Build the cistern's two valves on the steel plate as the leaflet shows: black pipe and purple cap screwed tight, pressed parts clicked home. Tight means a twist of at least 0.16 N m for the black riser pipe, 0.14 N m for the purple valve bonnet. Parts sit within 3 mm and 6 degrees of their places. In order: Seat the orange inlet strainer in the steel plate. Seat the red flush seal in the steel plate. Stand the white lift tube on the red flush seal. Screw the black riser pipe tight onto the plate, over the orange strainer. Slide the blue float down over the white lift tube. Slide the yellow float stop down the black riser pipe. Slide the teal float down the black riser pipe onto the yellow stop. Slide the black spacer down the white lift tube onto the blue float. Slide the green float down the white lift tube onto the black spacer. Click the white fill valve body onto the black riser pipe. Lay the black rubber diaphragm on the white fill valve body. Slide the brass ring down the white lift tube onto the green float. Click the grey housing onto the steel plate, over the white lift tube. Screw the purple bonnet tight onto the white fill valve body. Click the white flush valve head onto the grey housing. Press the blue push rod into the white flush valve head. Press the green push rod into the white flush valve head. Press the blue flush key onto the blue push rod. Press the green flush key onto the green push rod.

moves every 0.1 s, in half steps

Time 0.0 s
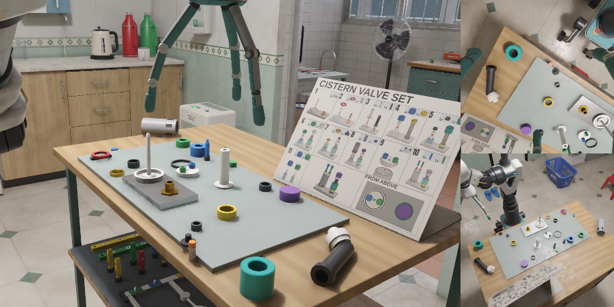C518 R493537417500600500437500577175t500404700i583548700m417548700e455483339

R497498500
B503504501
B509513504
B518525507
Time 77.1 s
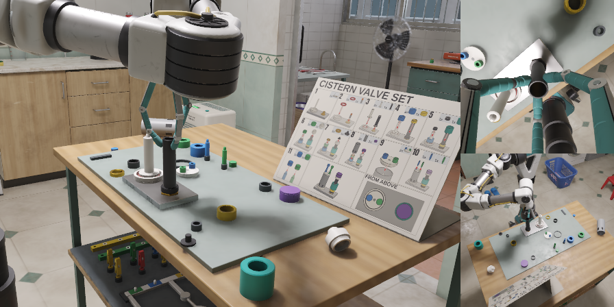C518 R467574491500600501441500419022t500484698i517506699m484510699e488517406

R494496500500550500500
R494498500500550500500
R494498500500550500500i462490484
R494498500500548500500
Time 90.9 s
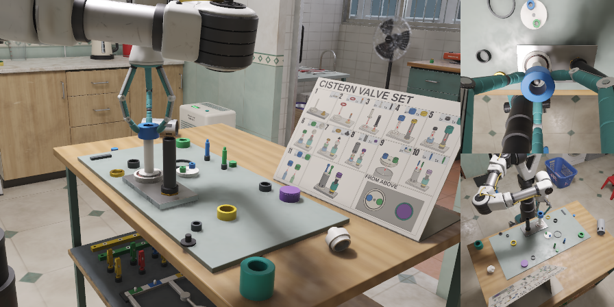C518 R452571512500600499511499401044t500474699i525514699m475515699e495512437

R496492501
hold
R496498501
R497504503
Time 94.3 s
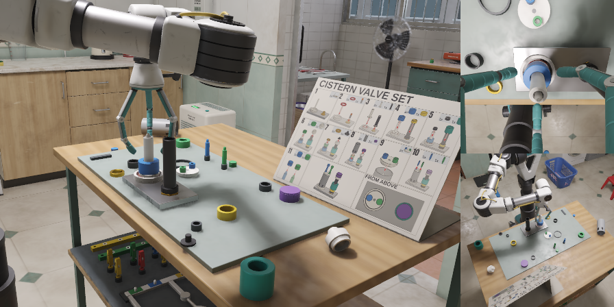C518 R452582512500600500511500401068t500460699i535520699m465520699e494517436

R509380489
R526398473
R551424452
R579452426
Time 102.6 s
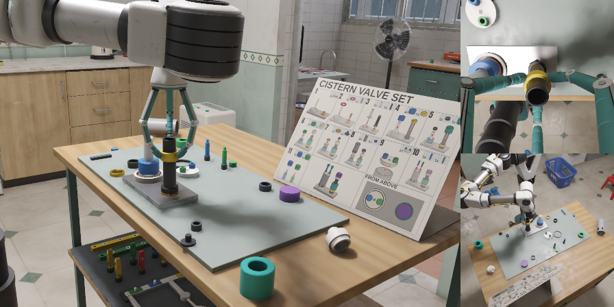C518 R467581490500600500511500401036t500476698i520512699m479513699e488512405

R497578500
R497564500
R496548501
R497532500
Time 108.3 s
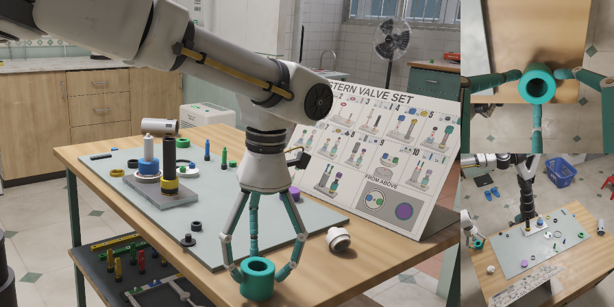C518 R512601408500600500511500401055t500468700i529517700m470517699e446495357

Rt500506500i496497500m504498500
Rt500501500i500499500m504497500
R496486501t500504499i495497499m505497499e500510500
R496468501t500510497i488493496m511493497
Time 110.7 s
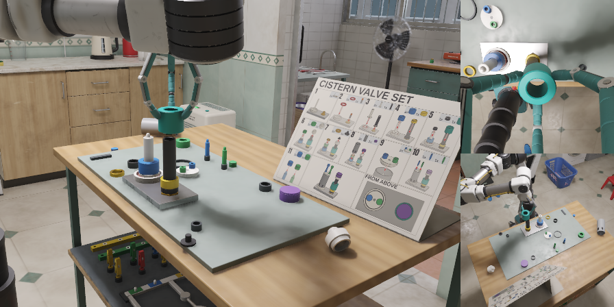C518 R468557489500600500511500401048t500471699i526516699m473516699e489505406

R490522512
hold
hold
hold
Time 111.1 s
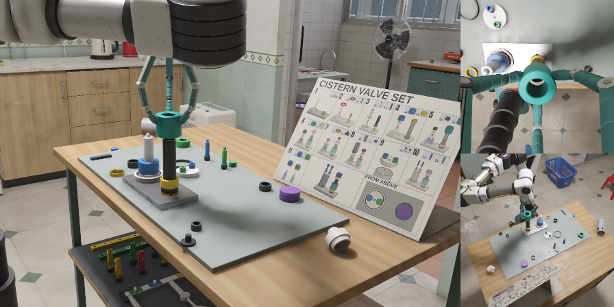C518 R467560490500600500511500401048t500471699i526516699m473516699e489507407

R496498501
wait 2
R499500501
R500504500
R500508500
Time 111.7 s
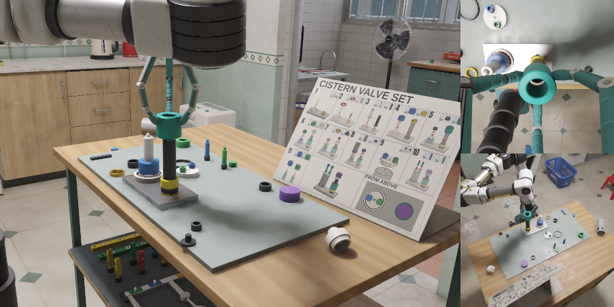C518 R467560490500600500511500401048t500471699i526516699m473516699e489507407

R497510500
R497510500i483488495m516488495
R497510500
hold
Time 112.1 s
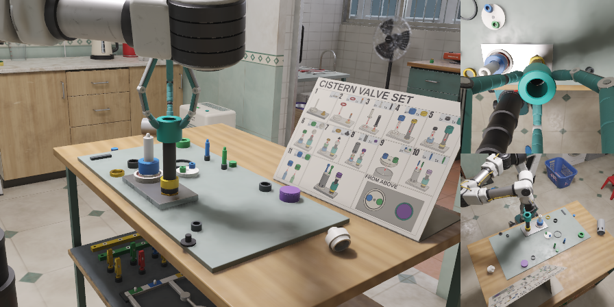C518 R467563490500600500511500401048t500471699i526516699m473516699e489508407

hold
R496500501
hold
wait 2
R497520500
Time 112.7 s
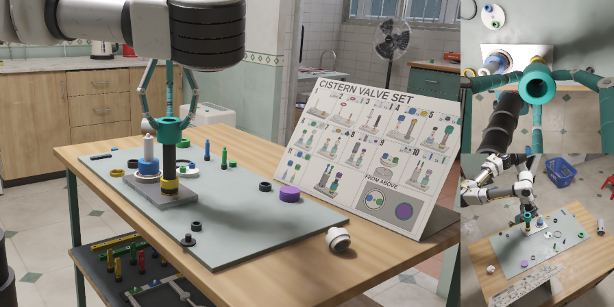C518 R467563490500600500511500401048t500471699i526516699m473516699e489508407

R497544500
R497572500
R497584500
R497584500
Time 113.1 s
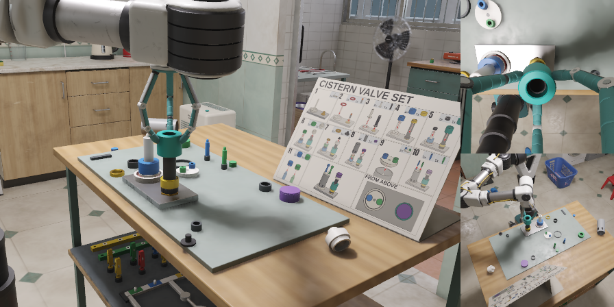C518 R467573490500600500511500401048t500471699i526516699m473516699e488511406

R497574500
R497556500
R497538500
R497520500
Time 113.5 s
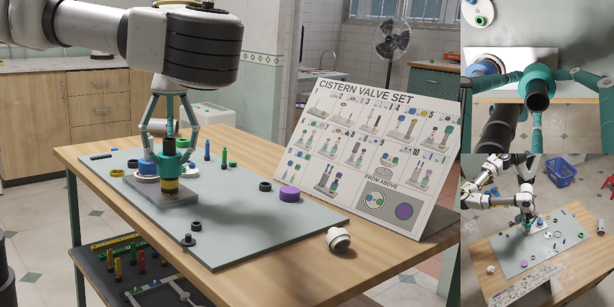C518 R467583490500600500511500401048t500471699i526516699m473516699e488514405

hold
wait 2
Rt500510498i488491497m512491497
R496496501t500503499i496497499m504497499
R496494501t500499500i501500500m499500500
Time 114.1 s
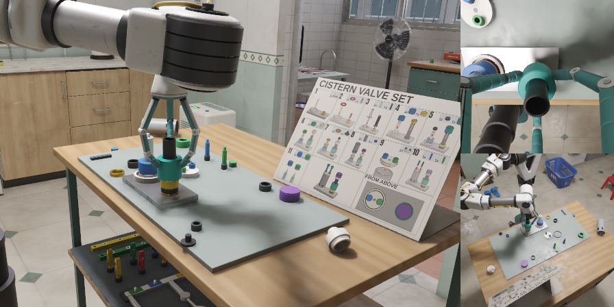C518 R467584490500600500511500401050t500470699i527516699m472516699e487515404

R496492501t500499500i501501500m499501500
R497492500t500499500i501501500m499501500
R497488500t500498500i502501500m498501500
R497472500t500494500i505502500m495502500
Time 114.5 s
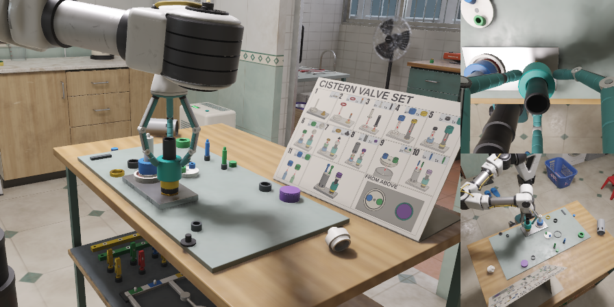C518 R467583490500600500511500401055t500467699i529517700m470517699e488514404

R497450500t500491500i507504500m493504500
R497424500m495503500e500472500
R497408503e503468506
R491410511e508470517
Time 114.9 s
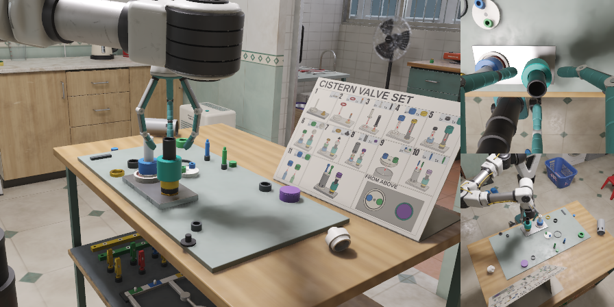C518 R467572490500600500511500401069t500459699i535521700m464521699e488511405

R481428526
R464458555
R446484583
R430510610
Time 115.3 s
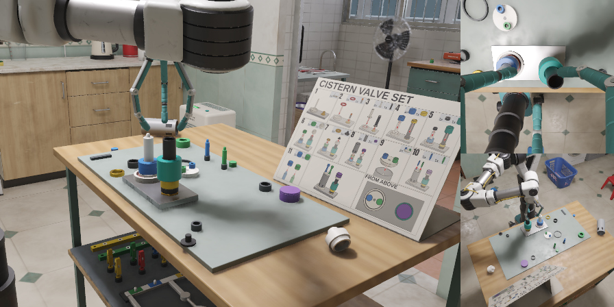C518 R462565499500600500511500401069t500459699i535521699m464521699e492509416

R421526626
R417536633
R415542632500502500500
R415552629e487530652
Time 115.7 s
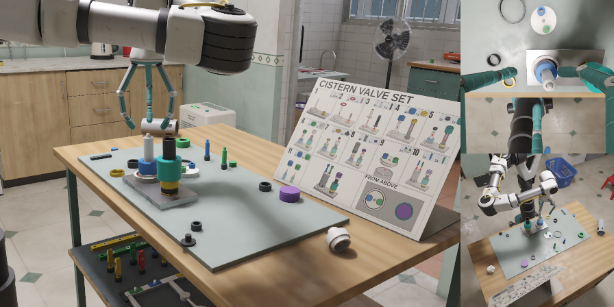C518 R449571521500600499510499401069t500459699i535521699m464521699e494514444

R418562623
R429580611
R439594593
R455598567
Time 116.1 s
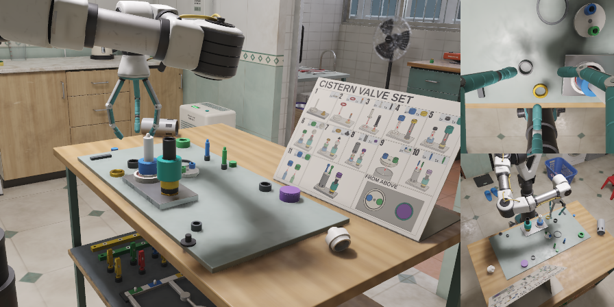C518 R438585538500600499510499401069t500459699i535521699m464521699e490520466

R472592543
R484572521
R491550508
R494526503
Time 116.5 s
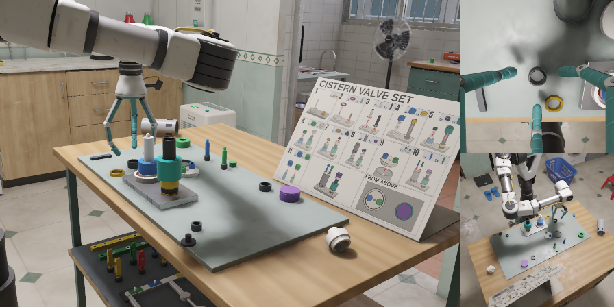C518 R436596542500600499510499401069t500459699i535521699m464521699e487527471

hold
hold
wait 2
R497508500t500505500i496497500m504498500
R497518500
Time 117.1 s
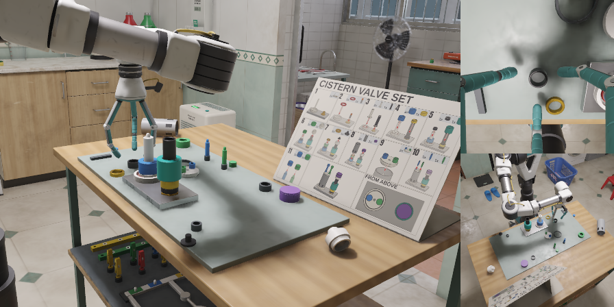C518 R435597542500600500510500401067t500460699i534520700m465520699e487528470

R499526499500498500500t500505500i496497500m504498500
R499526499t500505500i496498500m504497500
R499522499t500505500i495498500m504497500
R497518500t500505500i495498500m504497500
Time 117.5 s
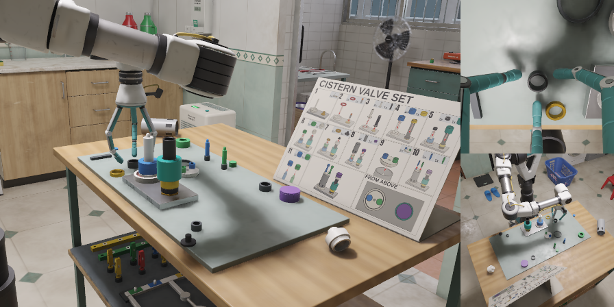C518 R436602542500600500511500401054t500468699i529517700m471517699e486530470

R497514500t500505500i496497500m504498500
R497510500t500505500i496497500m504498500
Rt500505500i496497500m504498500
Rt500505500i495497500m504498500
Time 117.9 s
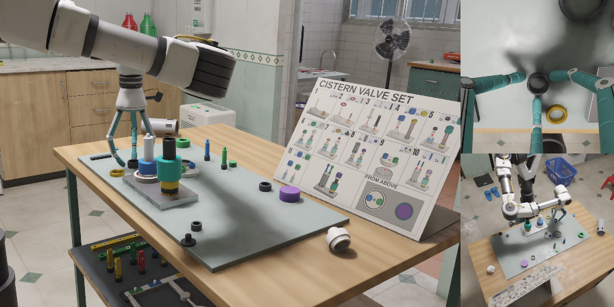C518 R436604542500600500511500401041t500474699i523513700m476514699e486531469

Rt500505500i495498500m504498500
Rt500505500i495498500m504498500
Rt500505500i496497500m504498500
Rt500505500i496497500m504498500
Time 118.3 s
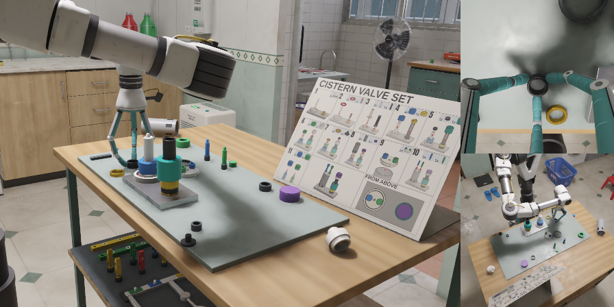C518 R436604542500600500511500401030t500481700i518511700m480512700e486531469

Rt500502499i497498499m503498499
R499496501t500507497i491495496m509495497
R497486500t500511496i485491494m514491495
R497468500t500512496i484490494m516491494
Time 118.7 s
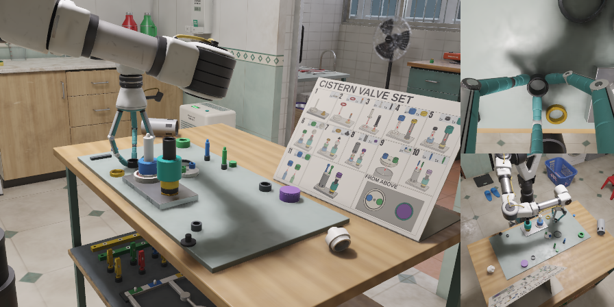C518 R436603542500600500511500401027t500482699i517510699m481511699e486531469

R500438494501500499500
R506406486
R515382469m515491495
R526370448
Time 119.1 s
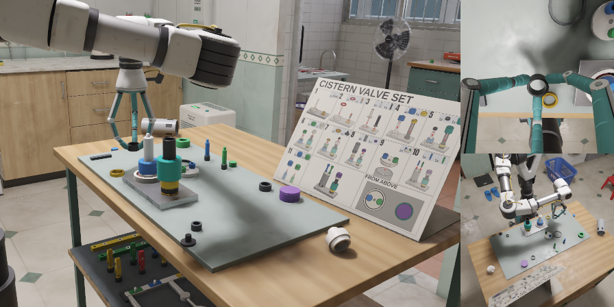C518 R437589540500600501511501401027t500482699i517510699m481511699e488525468

R536378425
R547392404
R551410394497500500500
R551428394
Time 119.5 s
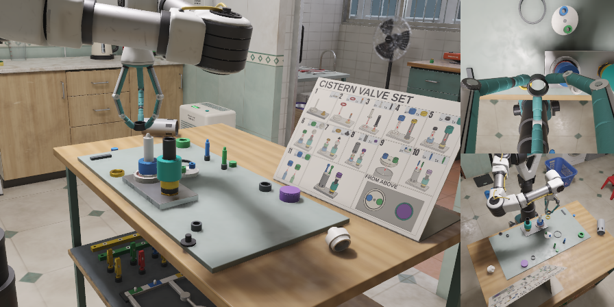C518 R445572525500600501511501401027t500482699i517510699m481511699e493516454

R545454405
R536484425
R523508448
R512522472
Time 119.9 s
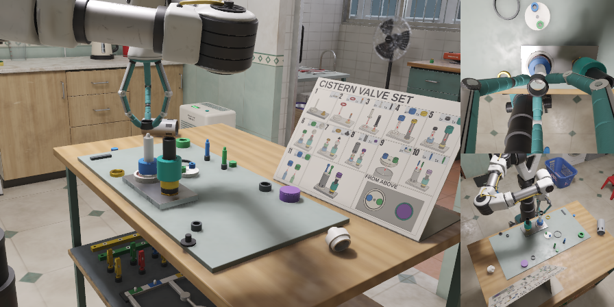C518 R451569513500600500511500401027t500482699i517510699m481511699e495513438

R503520489
R499514499
hold
hold
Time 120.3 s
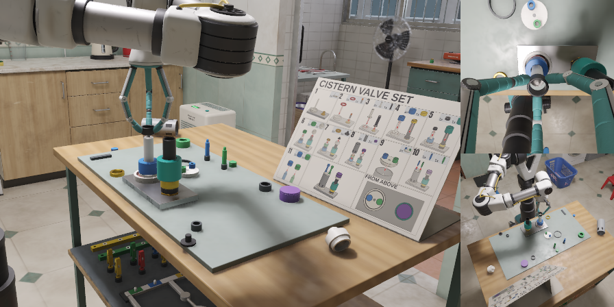C518 R452571512500600500511500401027t500482699i517510699m481511699e494514436

hold
Rt500511497i484492495
hold
R497500500
R499504501
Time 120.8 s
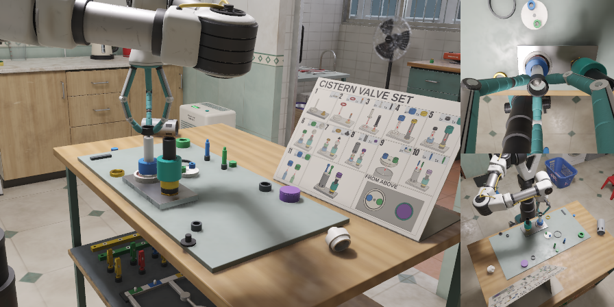C518 R452571512500600500511500401027t500482699i516511699m481511699e494514437

R499508501
R499512501
R499512501
R497512500
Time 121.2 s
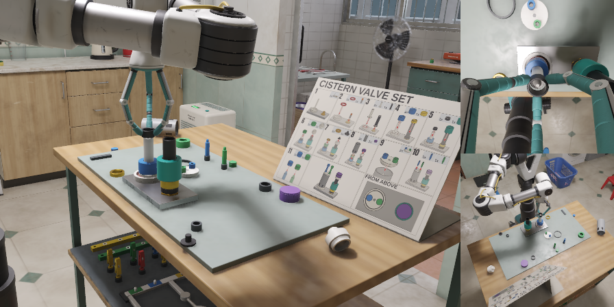C518 R452573512500600500511500401027t500482699i516511699m481511699e494515436

hold
hold
Ri485490494
hold
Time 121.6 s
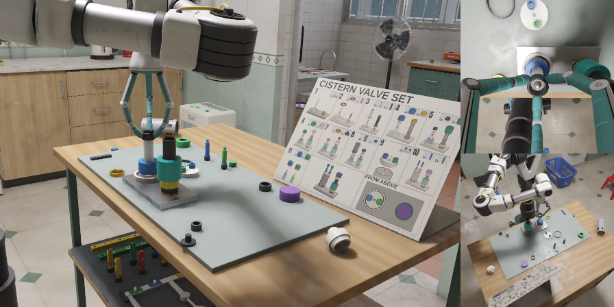C518 R452575512500600500511500401027t500482699i517510699m481511699e494516436

hold
R497522500e499504487
R497544500
R497562500
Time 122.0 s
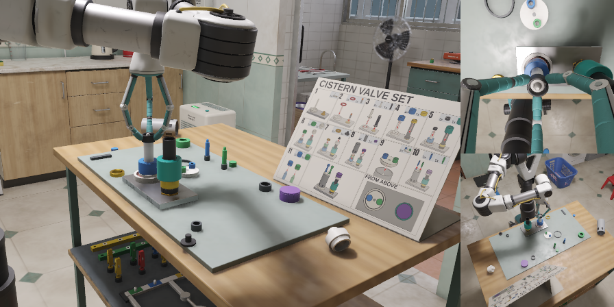C518 R452577512500600500511500401027t500482699i517510699m481511699e494516436

R497564500
R496552501
R497538500
hold
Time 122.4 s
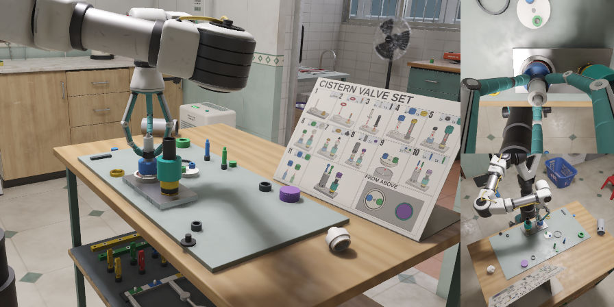C518 R452587512500600500511500401027t500482699i517510699m481511699e493520435

R497508500
R497502500
hold
hold
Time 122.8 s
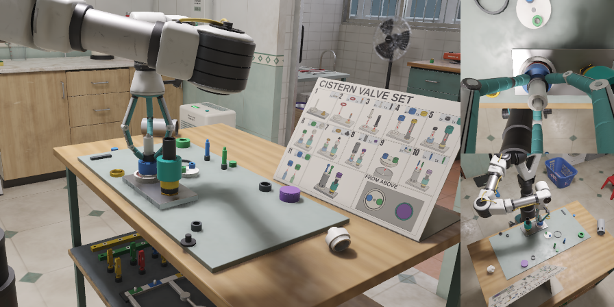C518 R452588512500600500511500401027t500482699i517510699m481511699e493521434

hold
R497496500t500505499i492496498m508495498
Rt500501500i500500501m500500501
R497494500t500499500i501500500m499501500
R497494500t500498499i501500499m499501499
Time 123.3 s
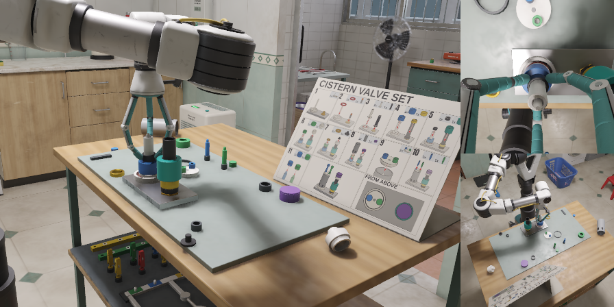C518 R452588512500600500511500401030t500481699i518511700m480512700e493521434

R497492500t500498500i501501499m499501499
R497488500t500498500i502501500m498501500
R497470500t500491500i508504500m493504500
R496450501t500486500i512507500m489506500
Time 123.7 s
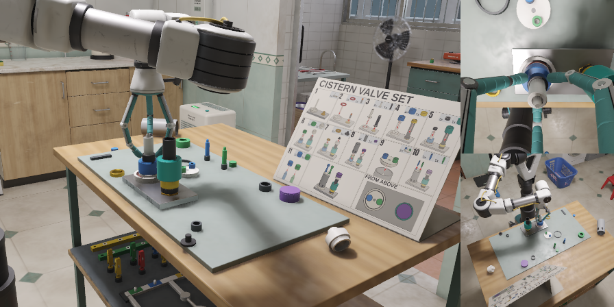C518 R452586512500600500511500401039t500476699i522513699m477514699e493520435

R496422501t500483500i515508500m486508500
R497406503t500488500i511506500
R498408513
R500426530
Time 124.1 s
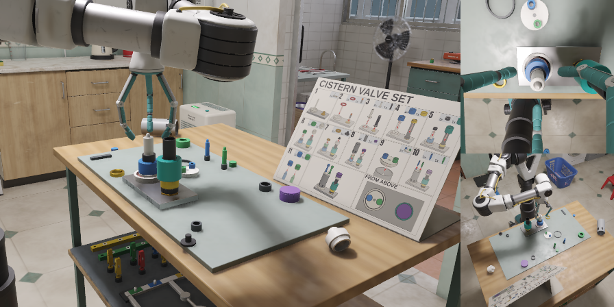C518 R452573512500600500511500401072t500458699i536521699m463522699e494515436

R506458565
R512486598
R517510629e493500603
R519526646
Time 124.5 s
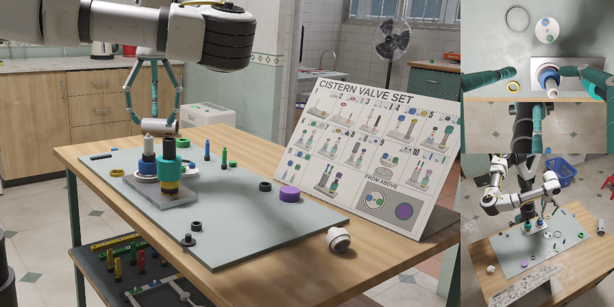C518 R454569526500600500511500401073t500458699i537521699m463522699e494513449

R521536656
R520538659
R520540659
R520540659
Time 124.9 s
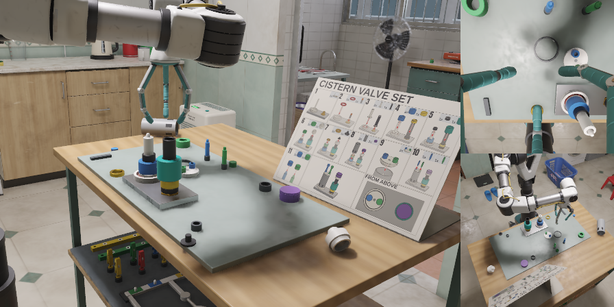C518 R458575551499600499511499401073t500458699i537521699m463522699e489515470

R520540659
R522542658
R521548651
R520556641
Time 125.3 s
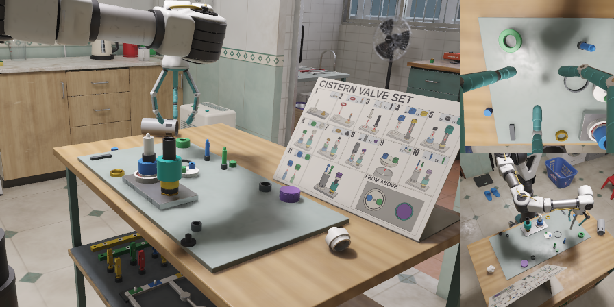C518 R461582576499600498511498401073t500458699i537521699m463522699e480516491

R515564615
R511568585
R507558551
R503544524
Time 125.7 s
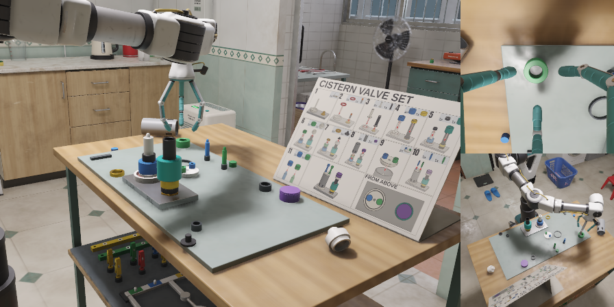C518 R464592593500600499511499401073t500458699i537521699m463522699e469518504

R500526508
hold
hold
hold
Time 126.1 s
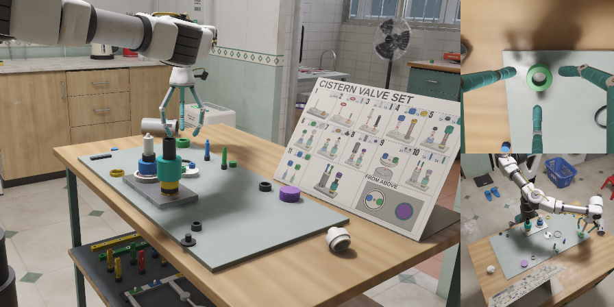C518 R464596594500600500511500401073t500458699i537521699m463522699e468520504

hold
hold
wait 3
R499512496t500504500i496498500m504497500
R500526494501502501500
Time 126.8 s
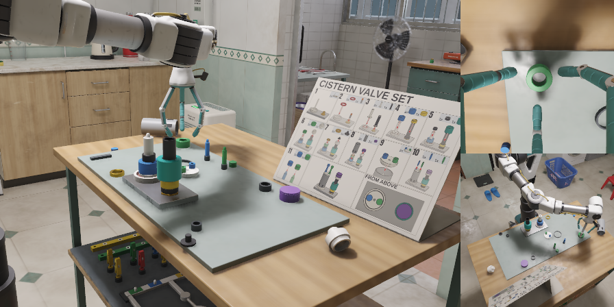C518 R464597594500600500511500401068t500460699i535520699m465520699e469520504

R500536494t500504500i496498500m504498500
R500534497t500504500i496498500m504498500
R499526499500500500500t500504500i496498500m504498500
R499518499t500504500i496497500m504498500
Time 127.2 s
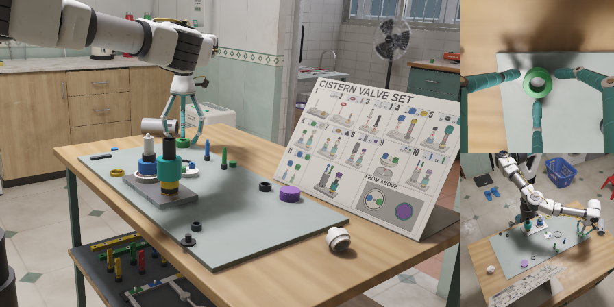C518 R464602593500600500510500401057t500465699i530518699m470518699e468523503

Rt500504500i496497500m504498500
Rt500504500i496497500m504498500
Rt500504501i496498500m504498500
Rt500504500i496498500m504498500
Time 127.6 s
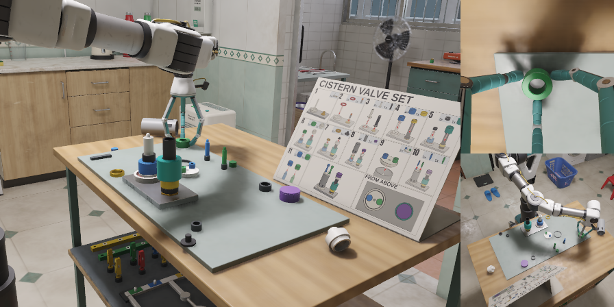C518 R465603593500600500510500401046t500471699i525514699m475515699e468524504

Rt500504500i496498500m504498500
Rt500505500i496498500m504497500
Rt500499500i500500501m500499500
Rt500504499i493496498m506496498
R497496500t500510497i486492495m513493496
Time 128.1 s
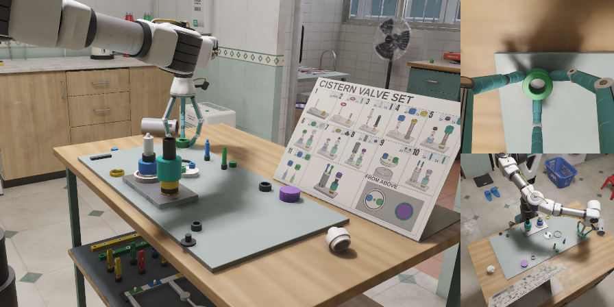C518 R465603593500600500510500401041t500472699i523513700m477513699e468524504

R497484500t500514496i482490494m518490494
R496466498
R493440484m517491495
R490414460i484489494
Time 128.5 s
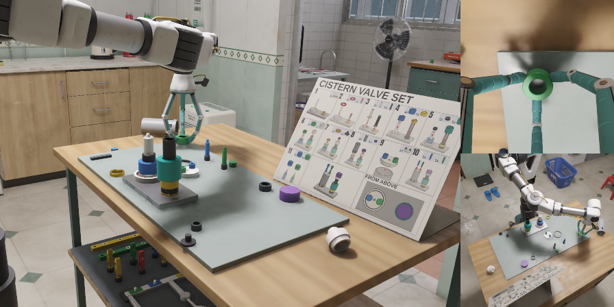C518 R464600593500600500510500401038t500475698i522513699m478512699e469522503

R488400429
R483400398
R478412375
R475426359
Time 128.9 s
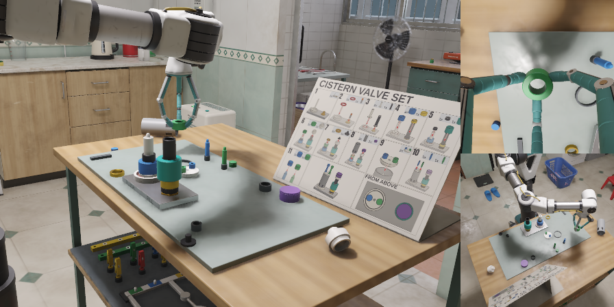C518 R462584579500600501510501401038t500474698i522513699m478512699e480516490

R474440352
R474448349
R472452348
R471452346
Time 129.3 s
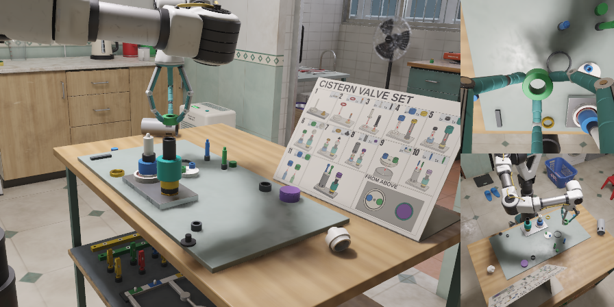C518 R459575555500600502510502401038t500474698i522513699m478512699e489514471

R471454346
R472454348
R474458352
R475464362
